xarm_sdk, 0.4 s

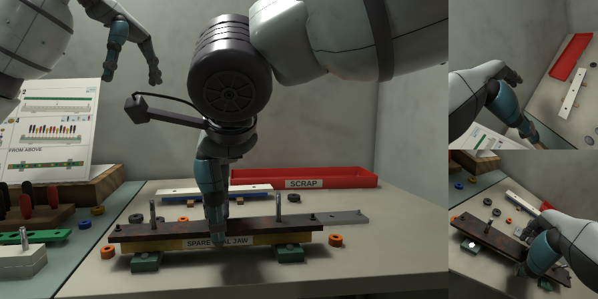R 560 53 58, 2 1 -100, 82 57 2, 59, tips 21 18 153, 33 97 155, 9 98 154. L 677 360 313, 0 0 -100, -100 0 0, 119, tips 21 13 152, 30 -130 154, 6 -130 154. Base. Camera 231 -173 242, 83 53 -17, 53 -85 -3
right.set_servo_cartesian([560.1, 53.3, 57.6, 178.7, 0.4, 124.8])
right.set_gripper_position(423)
right.move_thumb(21.4, 18.0, 153.3)
right.move_index(33.4, 97.4, 154.6)
right.move_middle(8.9, 97.8, 154.3)
left.set_servo_cartesian([676.9, 359.8, 312.7, 180.0, 0.0, -90.0])
left.set_gripper_position(850)
left.move_thumb(21.4, 13.5, 151.9)
left.move_index(29.9, -129.6, 153.6)
left.move_middle(5.8, -130.1, 154.5)
base.move(0.0, 0.0, 0.0)

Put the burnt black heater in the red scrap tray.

right.set_servo_cartesian([560.0, 53.0, 53.8, 178.6, 0.4, 124.8])
right.set_gripper_position(425)
right.move_thumb(21.7, 18.1, 153.0)
left.set_servo_cartesian([676.3, 359.9, 312.4, 180.0, 0.0, -90.0])
base.move(0.0, 0.1, 0.0)
